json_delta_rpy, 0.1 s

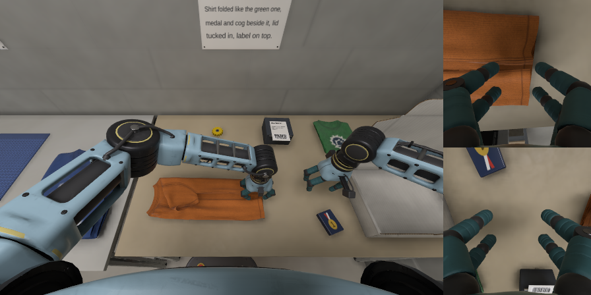R 366 -331 125, 0 0 -100, 0 100 0, 58, tips 19 -37 131, 19 37 131, -19 37 131, -19 -37 131. L 359 -129 59, 0 -8 -100, 1 -100 8, 43, tips 19 29 131, 19 -29 131, -19 -30 131, -19 29 131. Base. Head 0 54. Camera 126 -3 670, 58 0 -81, 0 -100 0

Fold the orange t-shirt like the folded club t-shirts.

{}
